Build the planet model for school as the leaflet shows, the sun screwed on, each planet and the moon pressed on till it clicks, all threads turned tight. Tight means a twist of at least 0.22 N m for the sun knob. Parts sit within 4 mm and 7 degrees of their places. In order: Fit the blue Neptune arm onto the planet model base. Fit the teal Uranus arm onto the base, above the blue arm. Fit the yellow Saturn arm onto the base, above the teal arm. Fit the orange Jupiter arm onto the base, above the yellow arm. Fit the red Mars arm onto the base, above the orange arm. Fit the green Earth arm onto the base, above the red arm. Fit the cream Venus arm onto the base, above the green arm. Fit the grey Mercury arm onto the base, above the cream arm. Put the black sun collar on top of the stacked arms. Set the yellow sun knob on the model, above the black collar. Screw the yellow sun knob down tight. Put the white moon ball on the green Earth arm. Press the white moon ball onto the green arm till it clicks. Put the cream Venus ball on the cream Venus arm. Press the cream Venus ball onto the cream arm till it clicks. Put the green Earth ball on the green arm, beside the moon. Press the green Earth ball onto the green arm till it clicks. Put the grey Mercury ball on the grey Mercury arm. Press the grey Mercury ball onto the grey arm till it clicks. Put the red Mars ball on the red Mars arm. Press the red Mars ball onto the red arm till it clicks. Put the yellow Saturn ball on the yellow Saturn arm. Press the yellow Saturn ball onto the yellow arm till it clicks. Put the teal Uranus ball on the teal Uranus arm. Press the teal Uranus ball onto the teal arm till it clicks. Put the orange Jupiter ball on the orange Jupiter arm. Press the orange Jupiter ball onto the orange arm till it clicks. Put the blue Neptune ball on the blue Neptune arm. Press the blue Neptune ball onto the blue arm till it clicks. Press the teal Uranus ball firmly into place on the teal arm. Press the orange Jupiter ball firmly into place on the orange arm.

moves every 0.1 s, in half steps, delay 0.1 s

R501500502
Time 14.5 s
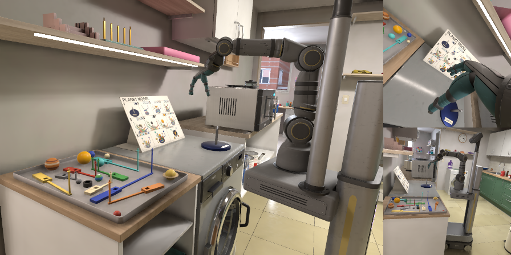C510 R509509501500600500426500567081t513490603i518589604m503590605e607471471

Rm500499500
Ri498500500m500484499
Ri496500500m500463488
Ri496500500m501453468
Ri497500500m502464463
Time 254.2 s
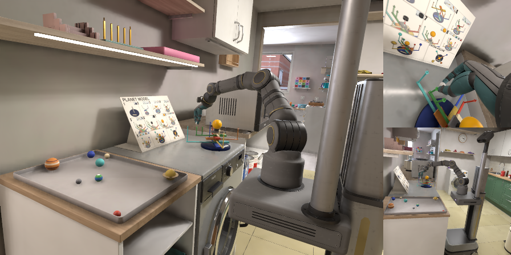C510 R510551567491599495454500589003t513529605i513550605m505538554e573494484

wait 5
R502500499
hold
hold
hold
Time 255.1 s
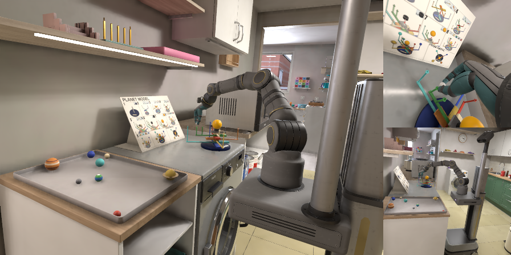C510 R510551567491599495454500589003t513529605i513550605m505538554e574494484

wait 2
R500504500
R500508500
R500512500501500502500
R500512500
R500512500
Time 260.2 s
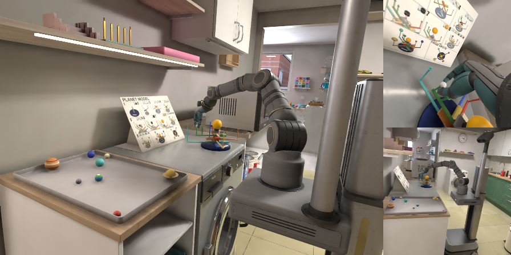C510 R510555567490599495454500589011t512523605i512556606m505538555e574495484

Rm500500503
Rm500500502
R498498501m500499503
R501492502m500499503
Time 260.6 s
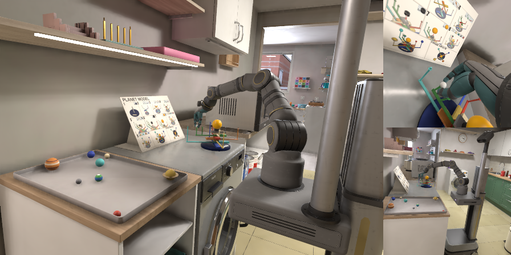C510 R510555567490599495454500589011t512523605i513556606m505537558e574495484

R501486502t500505500i500496500m500500504
R501482502t500507500i500493500
R501482502
R499486502t500507499i501493499
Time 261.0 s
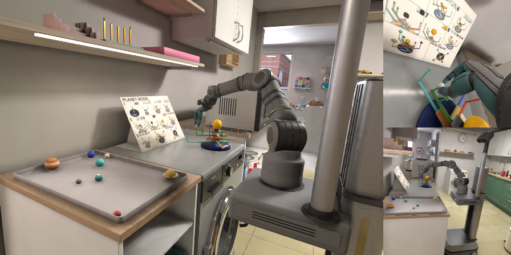C510 R510553567490599495454500589002t512528605i513550606m505537562e574494484

Rt500506499i501493499
Rt500506500i501494500
Rt500504500i500496500
R500502500t500502500i500498500
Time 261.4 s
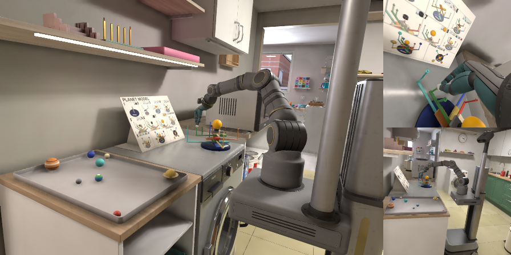C510 R510552567490599495454500589000t512534605i514545606m505537562e574494484

R500506500t501506498i501493498m500500499
R500512500m500500497
R500516500t501507497i502492497
R500518500t501512496i502488495m500500497
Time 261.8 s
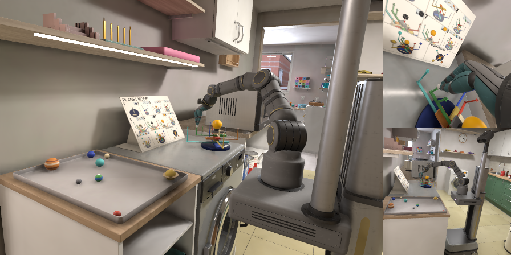C510 R510553567490599496454499589000t513535605i514543606m505537560e574494484

R500522500498500499500t501514495i502486494m500500497
R500524500t501508497i501492497
R498524501m500500498
Rt501507498
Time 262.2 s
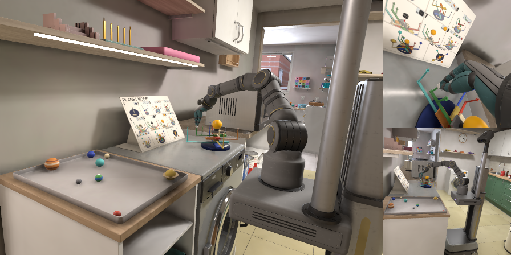C510 R510553567490599495454499589000t512535604i515543605m505537557e574495484

R500522500
hold
Rm500500501
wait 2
R500510500t501506498i501494498
R500500500t501501499i500500499m500500502
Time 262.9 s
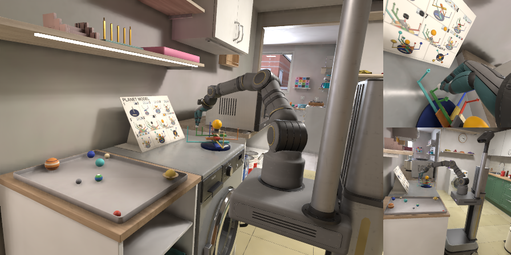C510 R510553567490599496454499589000t512535605i514543605m505537557e574495484

R500488500t501494500i499507500m500500504
R498480501t501498500i500503500m500500505
R493476498t501492500i499508500
R486476493501504502500t500496500i499503500
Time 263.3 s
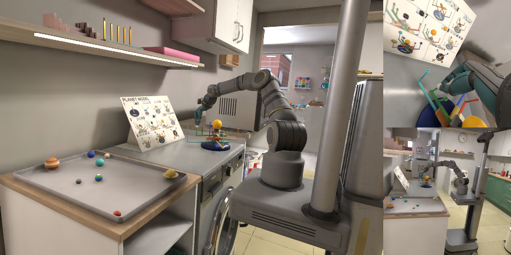C510 R510552567490599495454500589000t513532604i514547605m505537562e573494484

R469482484497512505500t500494500i499506500
R449486472496520509500t500497500i500502500
R432490462495526512500t500496500i500504500
R424492456495528514500
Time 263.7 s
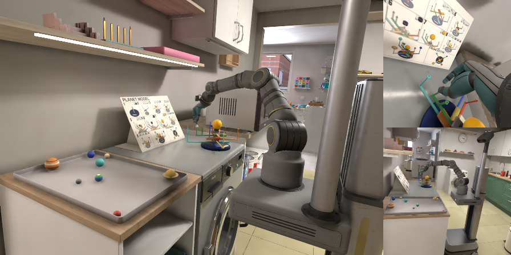C510 R505549564487599494460500592006t513526604i513552605m505537563e570492481

R434496462495526512500
R449496470496520509500
R469500484
hold
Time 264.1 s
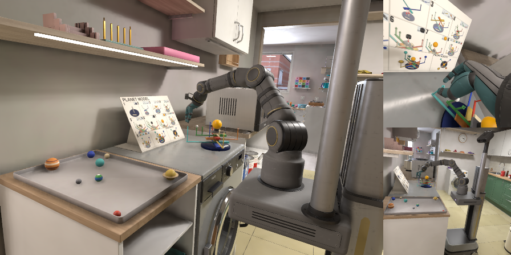C510 R495548559480598494473501596009t513524604i513554605m505537563e564491478

R495500497501502502500
hold
hold
hold
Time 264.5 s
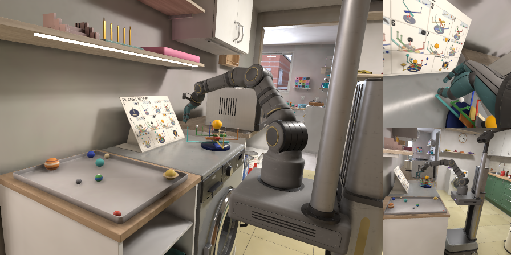C510 R494548558479598494474500597009t513524604i513554605m505537563e564490478

B500504500
B502514500
B504529500
R495498495 B506543501
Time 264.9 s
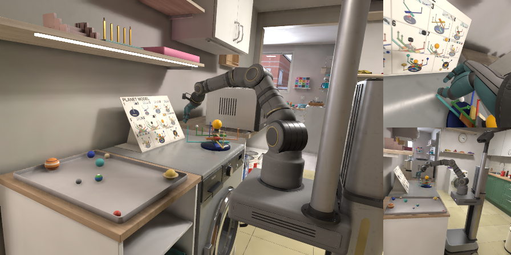C510 R492548556479597494474500597009t513524604i513554605m505537563e561490473

B507554501
B508560501
B508561501
B507557501
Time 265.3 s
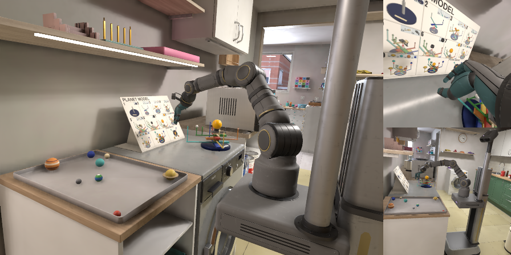C510 R478548537479598494474500597009t513524604i513554605m505537563e547490454

B506548501
B504535500
B502520500
hold
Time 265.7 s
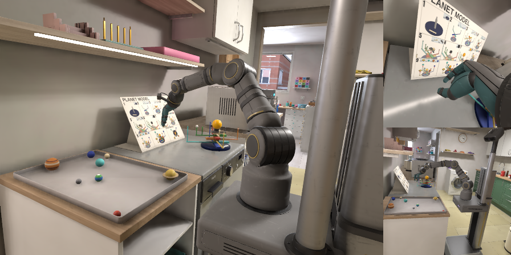C510 R467548521479598494474500596009t513524604i513554605m505537563e538490441

hold
hold
hold
hold
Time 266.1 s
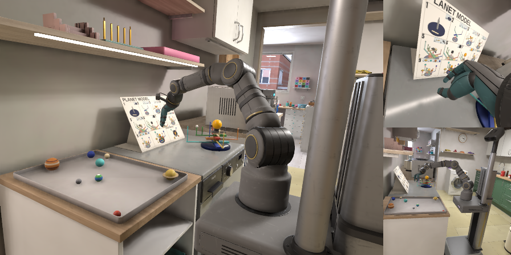C510 R467548521479598494474500596009t513524604i513554605m505537563e537490441

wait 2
R488504495499504502500t500499500
R476510486499510504500t500498500i499502500
R449522470498520509500
R424532456498528515500t500497500i500503500
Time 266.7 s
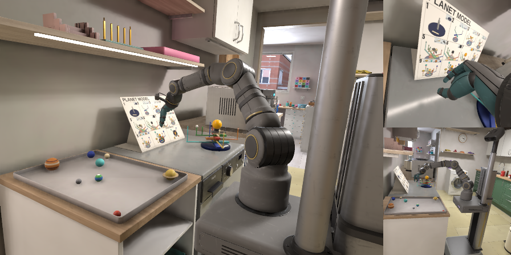C510 R465549520477597494476500597010t512523604i513555605m506537563e535490440

R398542442497538519500i500503500
R381550432498546523500t500498500
R369554425500550525500t500497500i500503500
R365556420503552526500
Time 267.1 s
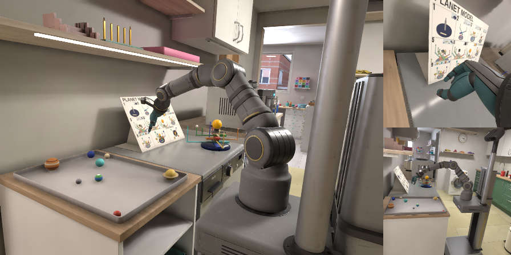C510 R449556511467594498497501600014t512521604i513558605m506537563e523493435

R365556420505552526500t500496500i500503500
R370558423507550525500
R385556433508544523500i500503500
R407554444507536519500t501498500
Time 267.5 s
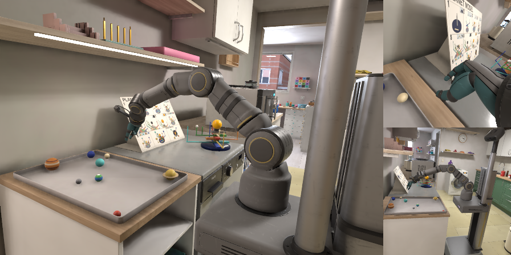C510 R428565500456589510524501597019t512517604i513561605m506537563e505503427

R436544461506524513500
R460534475504514509500
R480520489
R493512496
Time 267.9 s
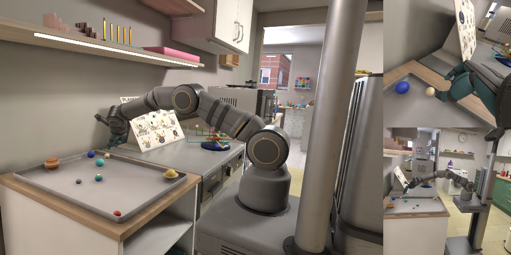C510 R417572493452585519537500593022t513516604i513563605m506537563e498512423

hold
hold
hold
hold
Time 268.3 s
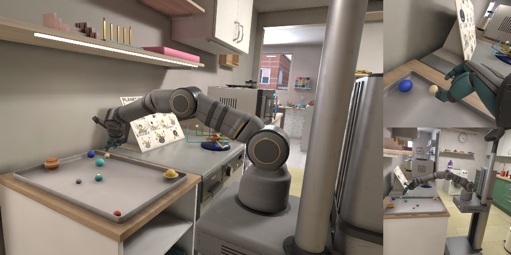C510 R416573493451585520538500593022t513516604i513563605m506537563e498512423

hold
R499504502500502500500
R495512503
R487524507
R482532509498500501500
R480538509t500505500i500496500m500500499
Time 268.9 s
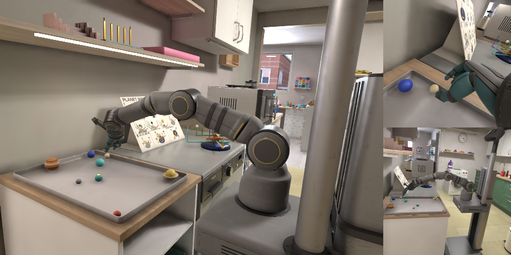C510 R415575494451585521538500592022t513516604i513563605m506537563e497517424

R480536509t500502500i500498500m499500500
R484530508t500505500i500495500
R489520507t500504500i500495500
R495510503
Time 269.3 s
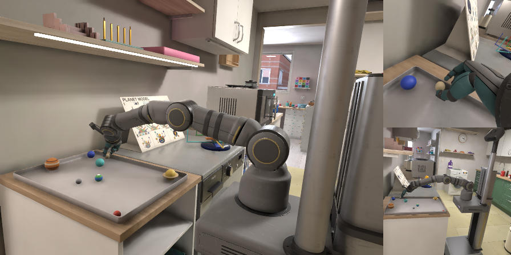C510 R412580495451585520538500592016t513519604i513560605m505537562e495526426

Rt500503500i499500500m501500500
Rt500503500i500501500
Rt499499500i500498500
Rt500502500i501493499m500500499
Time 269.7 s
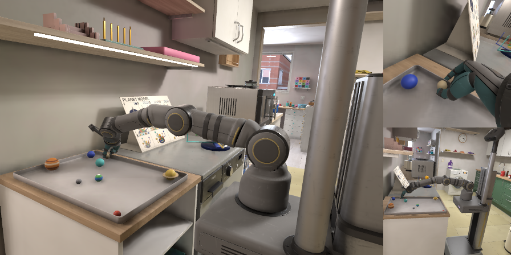C510 R411581495451585520538500592013t513523604i513560606m506537562e495527426

Rt500506498i501489497m500500497
Rt500509498i501489497
Ri501489498m500500497
Rm500500497
Rt501508498i502489498
